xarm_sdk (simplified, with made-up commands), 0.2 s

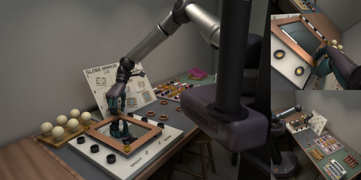R 438 333 64, 0 0 -100, -68 73 0, 36, tips 14 22 124, 24 72 125, 7 72 125, -10 41 66, -21 39 59. Base. Camera -401 446 436, 93 -22 -31, -25 -97 -6
arm.set_servo_cartesian([437.6, 333.5, 64.4, 179.9, 0.1, -137.1])
arm.set_gripper_position(316)
arm.move_thumb(14.5, 21.6, 124.2)
arm.move_index(23.9, 72.3, 125.5)
arm.move_middle(6.5, 72.3, 125.3)
arm.move_ring(-9.9, 40.5, 65.8)
arm.move_little(-21.1, 38.7, 59.2)
base.move(0.0, 0.0, 0.0)

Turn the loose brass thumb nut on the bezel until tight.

arm.set_servo_cartesian([437.5, 334.4, 63.5, 179.9, 0.1, -137.2])
arm.set_gripper_position(229)
arm.move_thumb(15.5, 26.6, 124.2)
arm.move_index(23.9, 67.2, 125.5)
arm.move_middle(6.6, 67.3, 125.3)
arm.move_ring(-10.0, 40.6, 65.4)
arm.move_little(-20.7, 39.0, 58.3)
